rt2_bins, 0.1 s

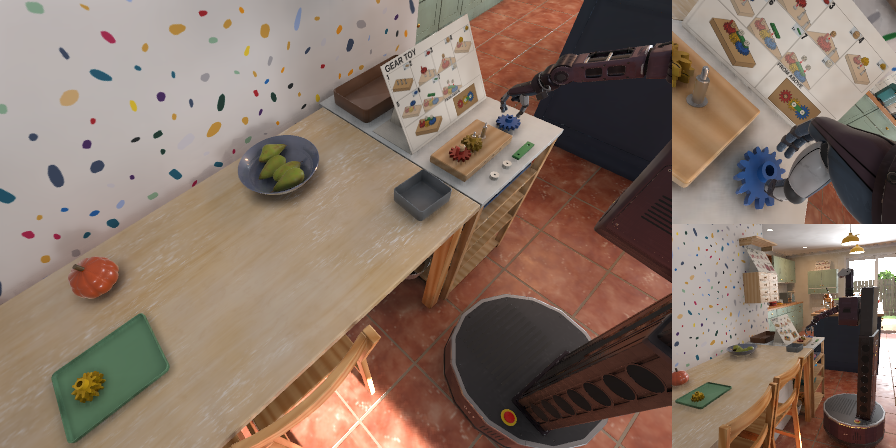R 575 -354 62, 0 0 -100, 99 14 0, 36, tips 12 14 104, 20 63 105, 5 63 105, -9 34 49, -19 35 45. Base. Camera 54 605 809, 54 -25 -81, -55 -83 -11

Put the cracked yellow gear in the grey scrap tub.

0 127 138 140 128 128 128 139 128 128 128 128 128 128 128 128 128 128 129 130 128 128 128 128 128 128
